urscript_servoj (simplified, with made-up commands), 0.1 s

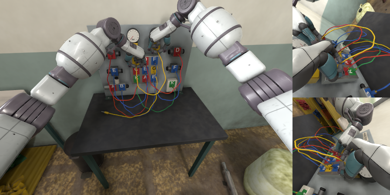R joints 114 25 -47 68 87 -83 -66, 941 -95 343, 40 3 -91, -8 100 0, 0, tips 24 45 134, 28 67 136, 9 54 93. L joints 106 22 -47 76 74 -77 -53, 932 26 263, 40 3 -91, -7 100 0, 0, tips 24 -45 134, 28 -68 136, 8 -55 93. Torso joints 315. Base. Head -3 38. Camera 254 -4 557, 79 -3 -62, -4 -100 0
right: servoj([1.9923, 0.4425, -0.8228, 1.1864, 1.5114, -1.4569, -1.1457])
right: rq_move(255)
right: set_thumb([0.024, 0.045, 0.134])
right: set_index([0.028, 0.067, 0.136])
right: set_middle([0.009, 0.054, 0.093])
left: servoj([1.8518, 0.3835, -0.8177, 1.3244, 1.2890, -1.3455, -0.9196])
left: rq_move(255)
left: set_thumb([0.024, -0.045, 0.134])
left: set_index([0.028, -0.068, 0.136])
left: set_middle([0.008, -0.055, 0.093])
set_torso([0.315])
set_base([0.000, 0.000, 0.0000])
set_head([-0.0436, 0.6648])

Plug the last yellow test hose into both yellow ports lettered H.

right: servoj([2.0002, 0.4252, -0.8249, 1.1439, 1.5084, -1.4552, -1.1696])
right: set_thumb([0.024, 0.050, 0.131])
right: set_index([0.029, 0.062, 0.133])
right: set_middle([0.009, 0.055, 0.092])
left: servoj([1.8590, 0.3696, -0.8189, 1.2860, 1.2898, -1.3401, -0.9419])
left: rq_move(254)
left: set_thumb([0.025, -0.054, 0.129])
left: set_index([0.030, -0.060, 0.131])
left: set_middle([0.008, -0.055, 0.091])
set_base([0.000, 0.000, -0.0001])
